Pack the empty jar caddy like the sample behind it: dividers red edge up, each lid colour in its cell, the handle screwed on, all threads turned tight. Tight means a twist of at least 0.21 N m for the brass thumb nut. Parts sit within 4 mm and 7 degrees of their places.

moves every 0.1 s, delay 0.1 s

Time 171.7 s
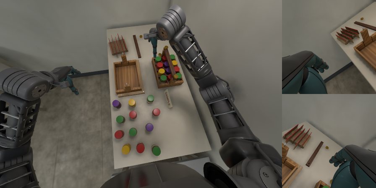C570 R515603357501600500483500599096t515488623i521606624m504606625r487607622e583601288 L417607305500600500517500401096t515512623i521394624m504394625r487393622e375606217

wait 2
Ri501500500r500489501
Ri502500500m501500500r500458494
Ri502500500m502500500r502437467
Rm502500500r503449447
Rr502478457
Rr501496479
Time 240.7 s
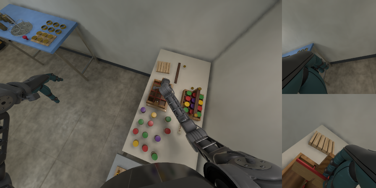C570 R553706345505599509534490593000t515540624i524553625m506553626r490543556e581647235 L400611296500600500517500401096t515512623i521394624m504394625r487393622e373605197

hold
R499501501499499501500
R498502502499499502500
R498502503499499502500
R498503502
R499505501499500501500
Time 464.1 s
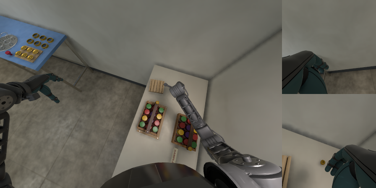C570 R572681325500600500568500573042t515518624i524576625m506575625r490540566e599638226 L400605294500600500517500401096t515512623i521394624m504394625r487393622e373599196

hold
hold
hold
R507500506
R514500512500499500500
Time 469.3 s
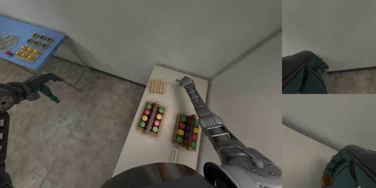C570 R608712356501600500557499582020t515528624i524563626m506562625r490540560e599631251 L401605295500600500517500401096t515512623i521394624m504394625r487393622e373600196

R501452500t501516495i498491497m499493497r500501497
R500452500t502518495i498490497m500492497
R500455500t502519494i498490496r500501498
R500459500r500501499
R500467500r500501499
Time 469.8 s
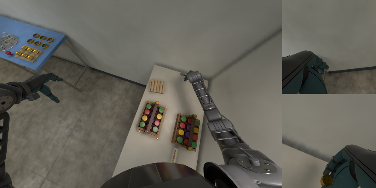C570 R608687356501600500557499582019t515528624i524563625m506562625r490542557e608629246 L401605295500600500517500401096t515512623i521394624m504394625r487393622e373600196

R500476500
R500486500
hold
hold
Rt500512497i499492498m500495498r500501499
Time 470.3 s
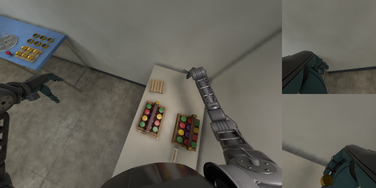C570 R607680356501600500557500582019t516528624i524563625m506562625r490542556e609628246 L401605295500600500517500401096t515512623i521394624m504394625r487393622e373600196

hold
B498501501
B493505502
B485509503
B477513505
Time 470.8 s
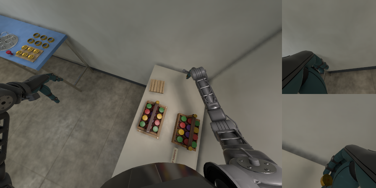C570 R608682355501600500556500583020t515528624i524563625m506562625r490543555e611630244 L402607291500600500518500402096t515512623i521394624m504394625r487393622e375601192

B470518508
B463522510
B456526511
B452530512
B448533513
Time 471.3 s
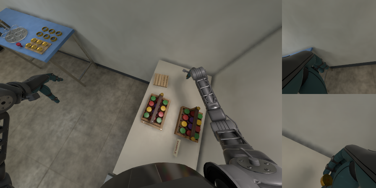C570 R601683355501600500557500582020t515528624i524563625m506562625r490543555e604631247 L394609293500600500517500402096t515512623i521394624m504394625r487393622e368603198

B445535514
B443538515
B442539515
B441540515
B443541515
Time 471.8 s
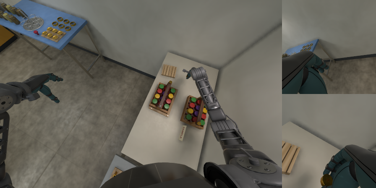C570 R599684352501600500555500584020t515528624i524563625m506562625r490543555e604631242 L394609284500600500520500402096t515512623i521394624m504394625r487393622e370603185

B445540515
B448538514
B452536513
B456534512
Rt502513497 B462530511
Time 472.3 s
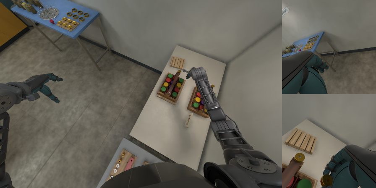C570 R602683354501600500557500582020t515528624i524563625m506562625r490543555e606630246 L395608292500600500517500402096t515512623i521394624m504394625r487393622e370602196

B468526509
B474521507
B481516506
R501499501 B488510504
hold
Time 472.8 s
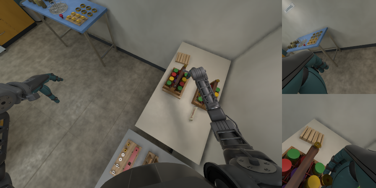C570 R601683356501600500556500583020t516528624i524563626m506562625r490543555e604630246 L395608292500600500518500402096t515512623i521394624m504394625r487393622e369602194

hold
hold
hold
hold
hold
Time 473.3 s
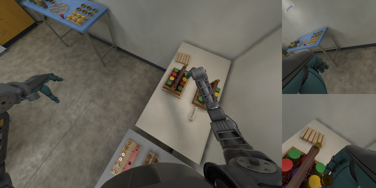C570 R602683357501600500556500583020t516528624i524563626m506562625r490543555e605630247 L396608294500600500518500402096t515512623i521394624m504394625r487393622e370602195

Rt500514496
hold
hold
R500497500500497500500
R499494499500493500500
R496492497500488500500
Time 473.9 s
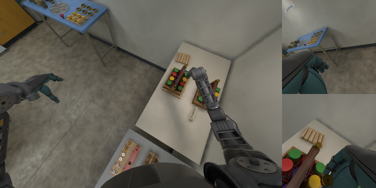C570 R602682357501600500554500584020t515528624i524563626m506562625r490543555e607630246 L396608294500600500518500402096t515512623i521394624m504394625r487393622e370602195

R493492495500485500500
R491494495500483500500
R492496495500482500500
R492498495500482500500
R491498494500482501500
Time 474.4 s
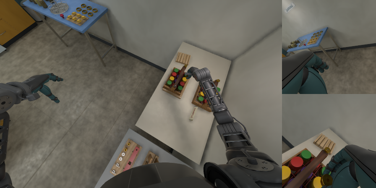C570 R599680355501600500530500595020t515528624i524563626m506562625r490543555e612627243 L396608294500600500518500402096t515512623i521394624m504394625r487393622e370602195

R490499494500482501500
R489499493500482500500
R488499492500482500500
R488499492500482500500
R488500493501482500500
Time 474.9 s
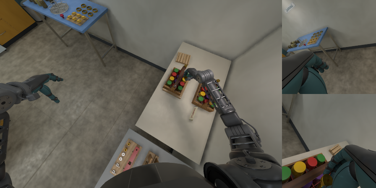C570 R593679351501600500494500600020t515528624i524563626m506562625r490543555e620622240 L396608294500600500518500402096t515512623i521394624m504394625r487393622e370602195

R487500493500482501500
R487500492500482501500
R488499493500482500500t501514496m500494497
R488500493500482500500t501513496i499493498
R489501493500482500500
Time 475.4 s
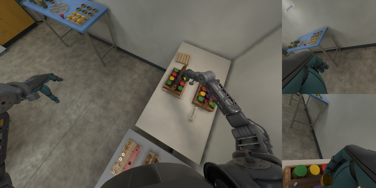C570 R586679347501600500461500592019t515528624i524563626m506562625r490543555e624617241 L396608294500600500518500402096t515512623i521394624m504394625r487393622e370602195

R490501493500482500500
R490501494500482501500
R491502495500482501500
R492502495500481500500
R492503495500481500500
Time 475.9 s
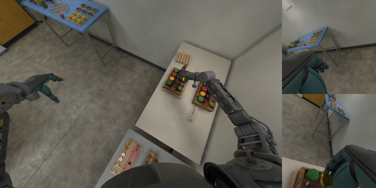C570 R581680343500600500433500574020t515528624i524563626m506562624r490543555e624616243 L396608294500600500518500402096t515512623i521394624m504394625r487393622e370602195

R491504495500482500500
R491506495500482500500
R491508494500482500500
R493510496500483500500
R495510497500485500500
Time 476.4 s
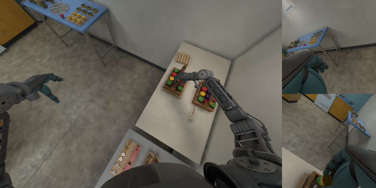C570 R577683341500600500414500551020t515528624i524563626m506562624r490543555e621617247 L396608294500600500518500402096t515512623i521394624m504394625r487393622e370602195

R497508499500489500500
R499506500500492500500
R500503500
R500501500
hold
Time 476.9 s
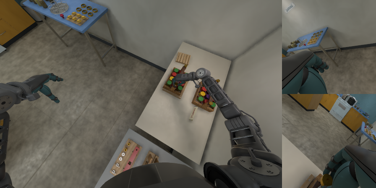C570 R575687340500600500406500534020t515528624i524563626m506562624r490543555e618619250 L396608294500600500518500402096t515512623i521394624m504394625r487393622e370602195

hold
R502503500
R503506500
R503507499
R502506500
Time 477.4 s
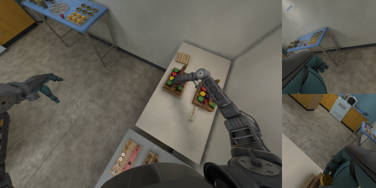C570 R576689340500600500406500534020t515528624i524563626m506562624r490543555e617619250 L396608294500600500518500402096t515512623i521394624m504394625r487393622e370602195

R502507500
R501508500
R500508500
R500508500t502514497i498492498
R500506500t502513497
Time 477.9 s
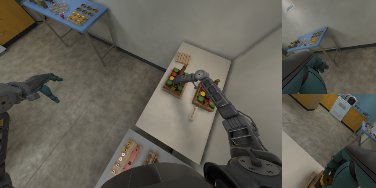C570 R577692340500600500406500534019t515528624i524563626m506562624r490543555e616620250 L396608294500600500518500402096t515512623i521394624m504394625r487393622e370602195

hold
hold
R501500499500508500500t502516495i498490497m499493497
R501501499500517500500t502518495i498489497m499492497
R501501499500527499500t502516496i498490497m500493498
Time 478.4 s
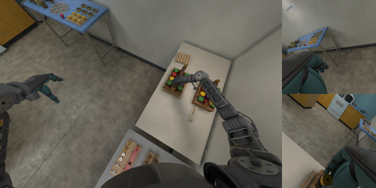C570 R577693340500600500409500541019t515529624i524563626m506562624r490543555e616621250 L396608294500600500518500402096t515512623i521394624m504394625r487393622e370602195

R501501499499536499500t503518495i498489497m500492497
R500501498499540500500i498488496e502510472
R500501498500541500500e489522469
R500502498500543500500
R500501498500545500500e467532474
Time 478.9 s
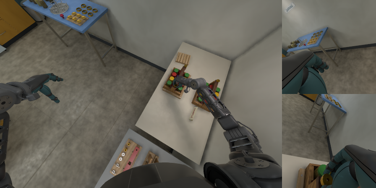C570 R576693340500600500461500592019t515529624i524563626m506562625r490543555e615627235 L396608294500600500518500402096t515512623i521394624m504394625r487393622e370602195

R500501498500548500500
R499501498500552500500
R499501498499555500500
R499501499499556500500
R498501499499557499500e448511521
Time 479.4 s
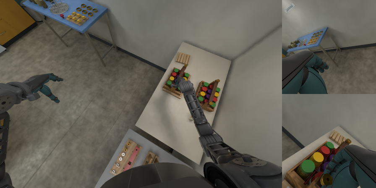C570 R576692340499600500551500586019t516529624i524563626m506561624r490543555e586644229 L396608294500600500518500402096t515512623i521394624m504394625r487393622e370602195

R497501499499556499500e469500535
R497501500499556500500e483492544
R497500501499556500500e484487549
R498500501498556500500e474485549
R498500502498556500500
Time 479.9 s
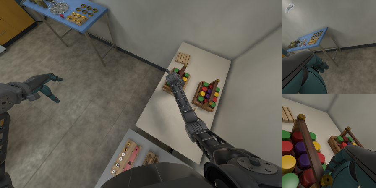C570 R576692340500600501599500512019t515529624i524563626m506561624r490543555e576642246 L396608294500600500518500402096t515512623i521394624m504394625r487393622e370602195

R498500502499554500500
R498500501499535500500
R498500501499514500500
hold
hold
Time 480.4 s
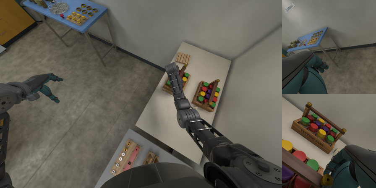C570 R576692340500600500587500451019t515529624i524563626m506562625r490543555e563634263 L396608294500600500518500402096t515512623i521394624m504394625r487393622e369602195

R500499501500497501500t502515495i499491497m500493497
R501498500500493501500t501506499i500497499m500497499
R501498500500484500500t500499500i500501500m500501500
R501498501501474500500t499497500i500503500m500503500
R501499501501461500500t499496500i499505500m500505500e529514470
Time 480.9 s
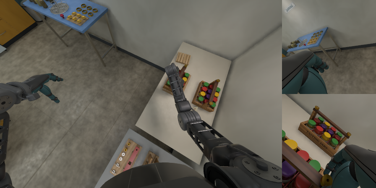C570 R576692340500600500596500472023t515526624i524565626m506563625r490543555e567637257 L396608294500600500518500402096t515512623i521394624m504394625r487393622e370602195

R501500501501451500500
R501500500500446500500t500499500i500502500
R500500499500445500500i500501500m500502500r500499503
R500500500501445500500e555494468
R500500500501445500500r500499505
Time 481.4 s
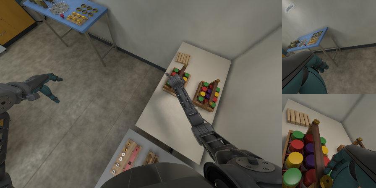C570 R576692340501600499584500555029t515524624i523569626m506568625r490542557e585641242 L396608294500600500518500402096t515512623i521394624m504394625r487393622e370602195

R500500501501444501500r500499505
R500500501501445501500m500501501r500499505e558470491
R500500501501446501500r500499505
R500499501500447501500
R501499501500454501500
